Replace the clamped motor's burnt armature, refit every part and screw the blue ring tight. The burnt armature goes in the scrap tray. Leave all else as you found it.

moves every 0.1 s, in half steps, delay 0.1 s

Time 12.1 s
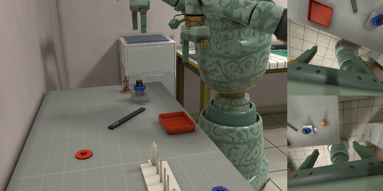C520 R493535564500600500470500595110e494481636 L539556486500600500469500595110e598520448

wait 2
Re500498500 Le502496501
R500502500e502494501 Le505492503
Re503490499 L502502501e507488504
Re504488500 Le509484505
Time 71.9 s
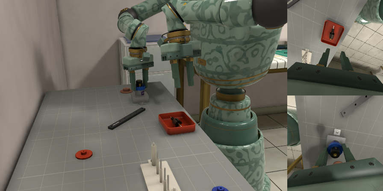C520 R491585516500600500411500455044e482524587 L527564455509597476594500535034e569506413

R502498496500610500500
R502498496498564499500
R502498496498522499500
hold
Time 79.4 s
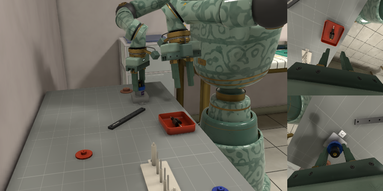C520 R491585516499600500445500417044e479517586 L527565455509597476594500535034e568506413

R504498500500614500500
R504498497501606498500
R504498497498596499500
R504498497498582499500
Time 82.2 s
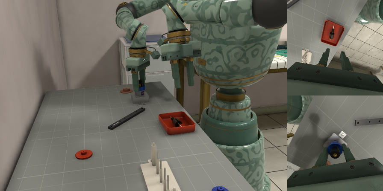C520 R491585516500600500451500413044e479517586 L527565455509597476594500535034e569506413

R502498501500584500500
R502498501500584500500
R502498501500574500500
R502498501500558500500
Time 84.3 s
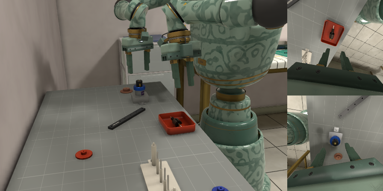C520 R491566516500600499416499446062e477511587 L527565455509597476594500535034e569506413

R500476500503486499500
R500488500501494498500
R500496500
hold
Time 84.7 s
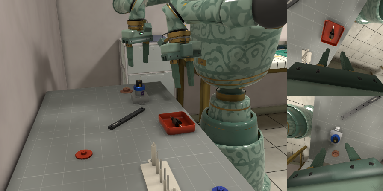C520 R491560516500600500423500436062e476506586 L527565455509597476594500535034e569506413

hold
hold
hold
hold
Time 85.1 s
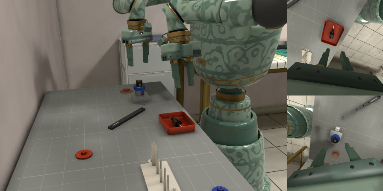C520 R491560516500600500423500436062e476506586 L527565455509597476594500535034e569506413

hold
hold
hold
hold
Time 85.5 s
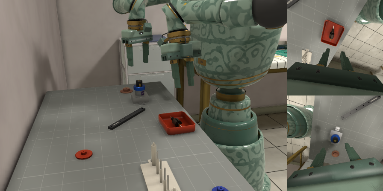C520 R491560516500600500423500436062e476506586 L527565455509597476594500535034e569506413

done
